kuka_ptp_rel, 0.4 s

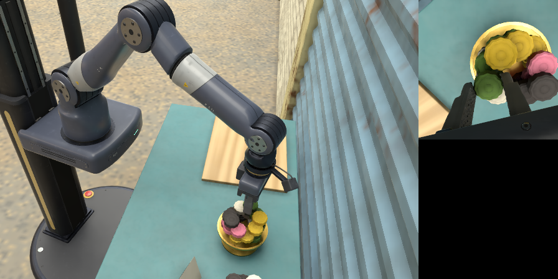R joints 11 53 58 1 69 -5, 626 -106 113, 0 1 -100, -10 -99 -1, 36. Torso joints 490. Base. Camera 699 -669 792, -25 71 -65, 93 37 5

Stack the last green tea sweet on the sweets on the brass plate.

PTP_REL {A1 0.02, A2 0.11, A3 -0.02, A4 0.00, A5 -0.04, A6 -0.01}
GRIP(51.5)
